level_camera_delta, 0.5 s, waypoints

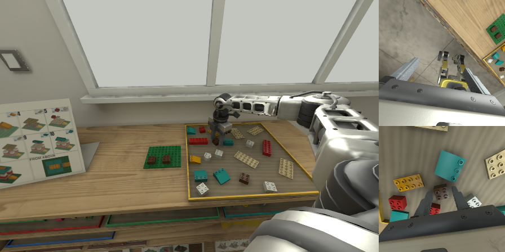R 140 428 488, 0 100 0, 52 0 -86, 49. L -347 60 41, 0 100 0, 84 0 54, 110. Base. Head -33 35. Camera 457, 0 57 82, 100 0 0

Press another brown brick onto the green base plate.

R500504500500500500460 L500500500 B500500500
